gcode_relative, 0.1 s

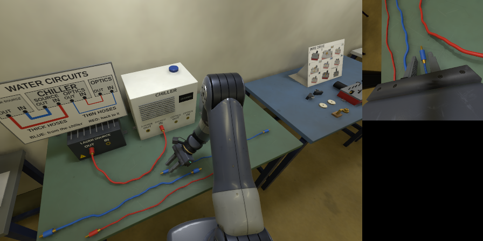R 429 153 37, -24 68 -69, 94 33 0, 30. Base. Camera 21 145 772, 69 -8 -72, -11 -99 0

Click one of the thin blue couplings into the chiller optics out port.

G91 G1 X-0.7 Y3.0 Z-4.6
